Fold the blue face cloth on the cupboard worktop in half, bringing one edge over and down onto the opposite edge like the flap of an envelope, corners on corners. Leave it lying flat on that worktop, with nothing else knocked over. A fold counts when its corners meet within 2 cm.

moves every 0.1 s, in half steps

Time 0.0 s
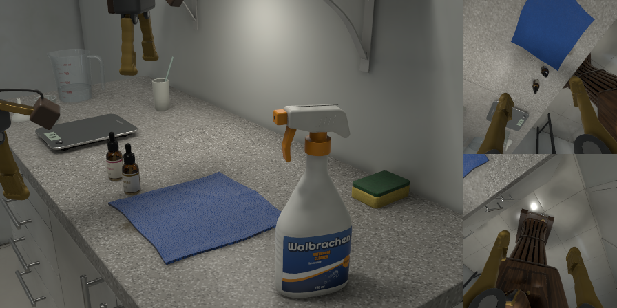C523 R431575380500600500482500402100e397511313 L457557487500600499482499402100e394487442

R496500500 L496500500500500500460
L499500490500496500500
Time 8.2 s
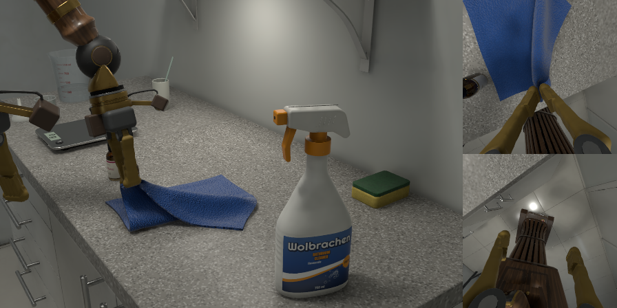C523 R431575380500600500482500402100e397511312 L455600456519596481551474418002e393487467

hold
hold
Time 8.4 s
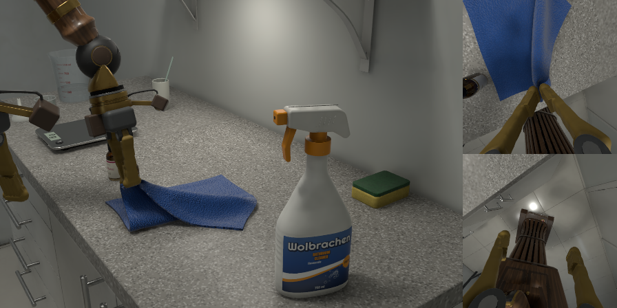C523 R431575380500600500482500402100e397511312 L455600456519596481551474418002e393487467

L495496501
hold
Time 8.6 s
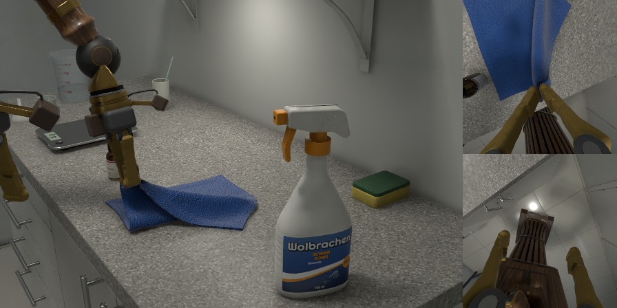C523 R431575380500600500482500402100e397511312 L455600456519596481551474418002e393487467

hold
hold
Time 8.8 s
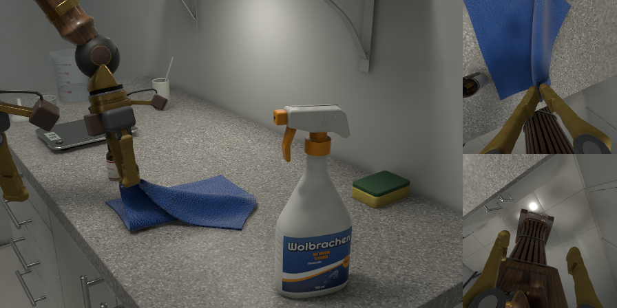C523 R431575380500600500482500402100e397511312 L455600456519596481551474418002e392487467

L496498502
hold
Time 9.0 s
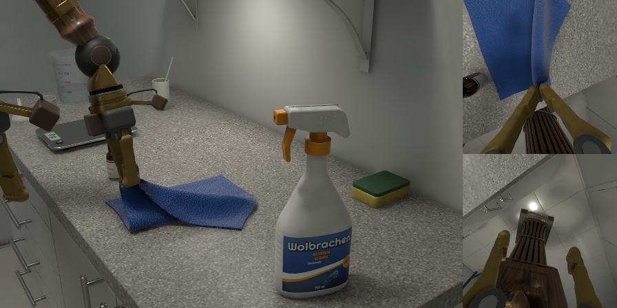C523 R431575380500600500482500402100e397511312 L455600456519596481551474418002e392487467

L495500504
L487504511499502497500
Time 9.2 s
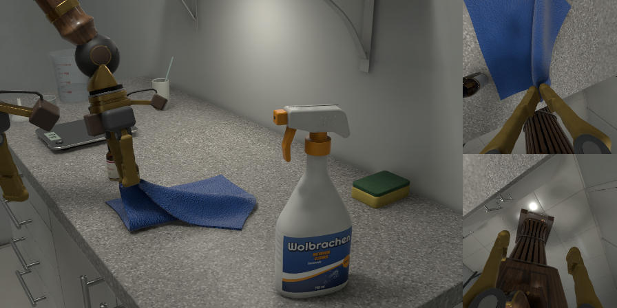C523 R431575380500600500482500402100e397511312 L454600456519596481551474418002e392487467

L476510520501506494500
L465516530502508489500
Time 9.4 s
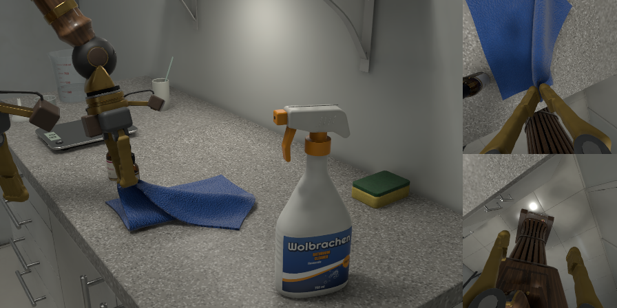C523 R431575380500600500482500402100e397511312 L453601458521596481549473417002e392487469

L459522536503508488500
L461528537502508485500
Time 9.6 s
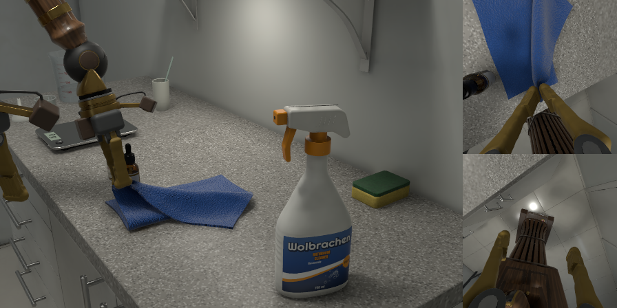C523 R431575380500600500482500402100e397511312 L450603460524595480546471416002e390487473

L462534536503508488500
L468538534502508489500
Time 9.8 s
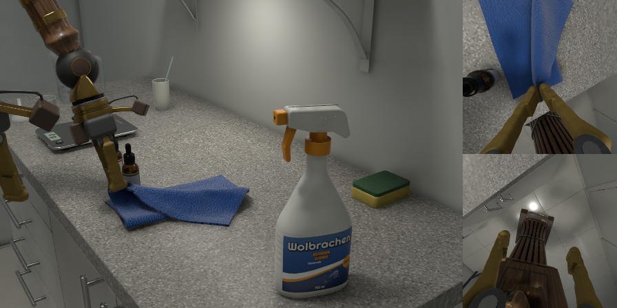C523 R431575380500600500482500402100e397511312 L447606463527594480543470415002e389489479

L472540530502506492500
L478536524
